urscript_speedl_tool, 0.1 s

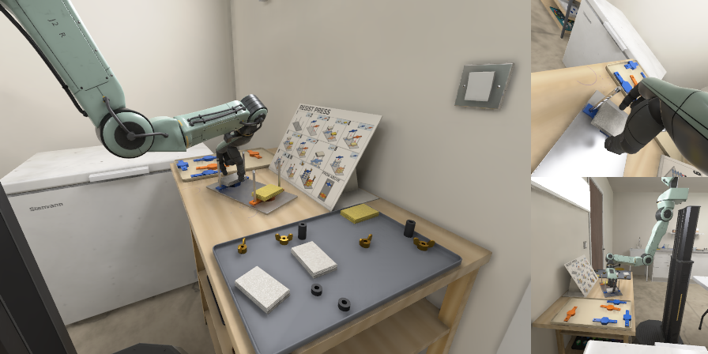R -126 323 843, 7 99 7, -73 1 68, 45, tips 19 12 149, 19 100 150, 8 53 81, -13 51 72. Base. Camera 373, -1 37 93, 100 2 0

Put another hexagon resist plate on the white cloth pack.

speedl(in_tool([-0.004, 0.004, -0.023, 0.00, 0.00, 0.00]), a=5)
rq_move(156)
set_thumb([0.000, 0.000, 0.000])
set_index([0.000, 0.000, 0.000])
set_middle([0.000, -0.004, 0.032])
set_ring([0.000, -0.010, 0.027])
set_base([0.000, 0.000, 0.00])
